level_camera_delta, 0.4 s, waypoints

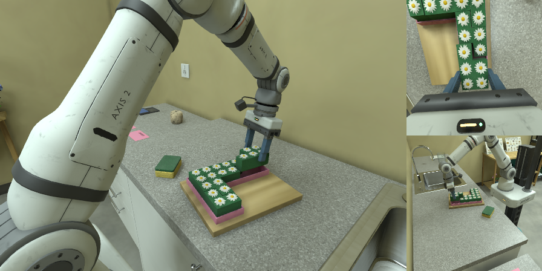R 156 314 587, -16 98 -7, -44 0 90, 60. Camera 401, 0 40 92, 100 1 0

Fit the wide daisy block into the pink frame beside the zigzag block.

R497527501500500500497
